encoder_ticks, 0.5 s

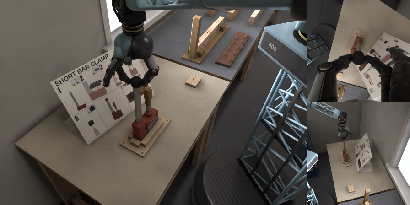R joints -39 67 -78 119 -105 -69 133, 600 -153 336, 1 0 -100, 88 -48 1, 31, tips 0 -28 176, 30 95 176, 0 26 177, -30 94 176. Torso joints 739. Camera 733 445 837, -22 -67 -71, -95 31 0
1607,2811,1158,3407,856,1261,3559,31,0,-28,176,30,95,176,0,26,177,-30,94,176,739

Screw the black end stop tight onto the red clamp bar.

1610,2798,1166,3406,847,1273,3449,33,0,-29,176,30,94,177,0,27,177,-30,94,176,739
